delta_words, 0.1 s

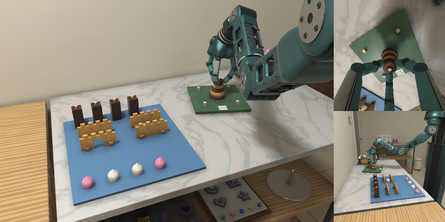R 189 428 925, -1 100 0, 58 1 -82, 28, tips 0 -22 152, 20 12 152, -18 11 152. Base. Camera 514, 0 52 85, 100 0 0

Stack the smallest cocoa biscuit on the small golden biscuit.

R down 2 tipaway 0 close 5t500500499i499500500m501499499 B500500500
